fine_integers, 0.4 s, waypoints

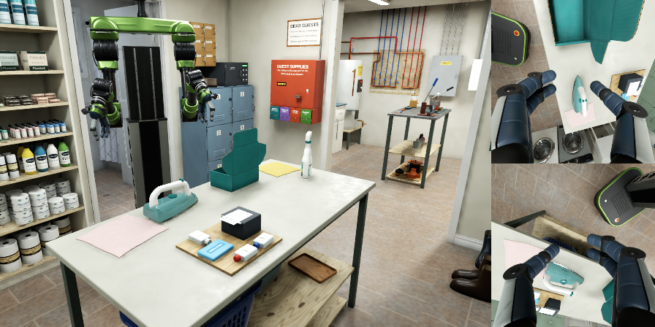R 460 -321 326, 0 0 -100, -82 57 0, 40, tips 0 -29 146, 12 28 146, -12 28 146. L 531 194 380, 20 5 -98, 95 24 21, 50, tips 0 35 145, 12 -33 146, -12 -33 146. Base. Camera 2163 -396 671, -86 42 -29, 44 90 0
46038,-32064,32560,14541,-27801,-6,4015,0,-2899,14564,1151,2826,14641,-1152,2826,14641,53104,19372,37984,18477,23644,2444,5022,0,3453,14534,1151,-3279,14643,-1152,-3279,14643,0,0,0

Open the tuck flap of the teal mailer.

45820,-32178,32612,14552,-27824,-22,4042,0,-2868,14598,1152,2847,14640,-1152,2848,14640,52880,19253,38100,18476,23638,2488,5076,0,3510,14603,1152,-3269,14649,-1152,-3269,14649,4604,3678,718
